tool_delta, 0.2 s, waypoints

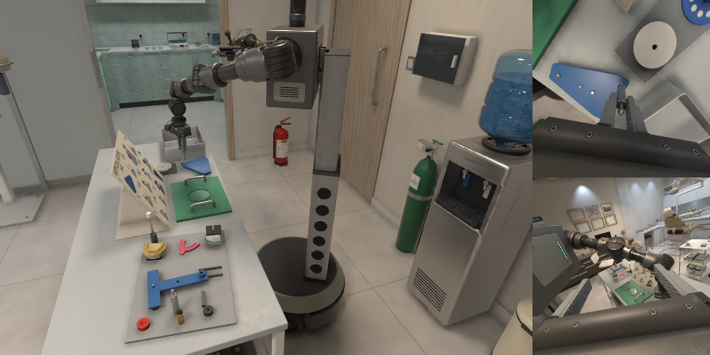R -203 235 1671, -20 7 -98, -98 2 20, 110. L -418 644 1471, 0 100 0, -78 0 63, 17. Base. Camera 749, 0 48 88, 100 0 0

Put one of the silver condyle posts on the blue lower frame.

R500500500501500500500 L503500504500500501483 B500500501
